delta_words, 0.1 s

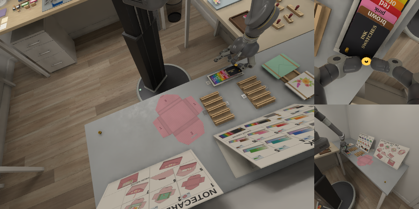R 333 677 522, 1 100 1, -72 0 69, 13, tips 0 -20 158, 30 104 172, 0 16 160, -30 108 170. Base. Camera 1516, -14 90 41, 99 16 0

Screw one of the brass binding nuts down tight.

R up 1 ccw 25 open 2t500499500i500504498m500502500r500502499 B500500500
